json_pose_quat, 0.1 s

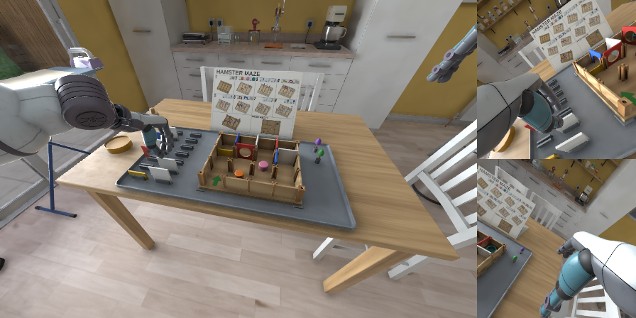R 692 -350 368, 0 0 -100, 100 0 0, 119, tips 21 -14 152, 30 130 154, 6 130 155. L 642 363 119, 4 -1 -100, -100 3 -4, 14, tips 21 -41 154, 30 -75 155, 6 -75 154. Base. Head 12 42. Camera 261 18 478, 73 15 -67, 21 -98 0
{"right": {"position": [0.692, -0.350, 0.368], "rotation": [0.000, 0.707, 0.707, 0.001], "gripper": 0.119, "thumb": [0.021, -0.014, 0.152], "index": [0.030, 0.130, 0.154], "middle": [0.006, 0.130, 0.155]}, "left": {"position": [0.642, 0.363, 0.119], "rotation": [0.011, -0.697, 0.717, -0.019], "gripper": 0.014, "thumb": [0.021, -0.041, 0.154], "index": [0.030, -0.075, 0.155], "middle": [0.006, -0.075, 0.154]}, "base": [0.000, 0.000, 0.000], "head": [0.209, 0.734]}

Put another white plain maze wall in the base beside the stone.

{"right": {"position": [0.693, -0.350, 0.367]}, "left": {"position": [0.642, 0.366, 0.111], "rotation": [0.013, -0.706, 0.707, -0.015]}}
